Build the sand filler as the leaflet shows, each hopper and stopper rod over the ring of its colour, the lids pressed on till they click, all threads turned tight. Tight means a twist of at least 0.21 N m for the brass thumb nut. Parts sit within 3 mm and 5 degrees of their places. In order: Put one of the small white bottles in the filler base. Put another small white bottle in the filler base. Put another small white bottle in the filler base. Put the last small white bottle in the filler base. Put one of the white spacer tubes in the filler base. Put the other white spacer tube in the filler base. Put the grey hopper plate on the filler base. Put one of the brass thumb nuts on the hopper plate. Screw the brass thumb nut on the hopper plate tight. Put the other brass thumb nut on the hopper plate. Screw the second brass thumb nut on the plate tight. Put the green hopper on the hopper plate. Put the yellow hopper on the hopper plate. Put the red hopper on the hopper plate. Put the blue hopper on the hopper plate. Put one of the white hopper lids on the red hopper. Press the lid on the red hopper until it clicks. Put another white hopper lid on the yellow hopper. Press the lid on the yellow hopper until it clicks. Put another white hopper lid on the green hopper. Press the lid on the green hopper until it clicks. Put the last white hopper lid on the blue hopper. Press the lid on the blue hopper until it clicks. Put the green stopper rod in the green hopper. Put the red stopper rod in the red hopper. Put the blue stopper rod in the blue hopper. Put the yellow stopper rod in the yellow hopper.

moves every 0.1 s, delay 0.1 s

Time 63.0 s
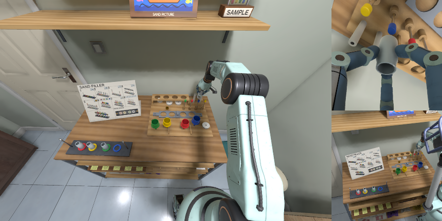C551 R561647410496598521400498491024t500480646i519511646m483510646e556552315 E500550

R445497465499502500500
R444497465499503500500
R445498467500503500500
R446498467500502500500
R445498466499502500500
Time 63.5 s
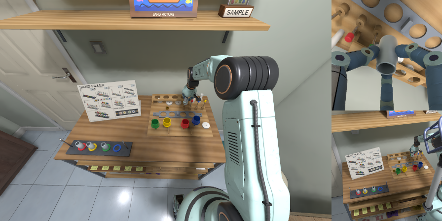C551 R534645394497598521400498495024t500480646i519511646m483510646e544539306 E500550

R446498467499503501500
R445498467499503501500
R446497467499502500500
R446497466499502500500
R445497466500502500500
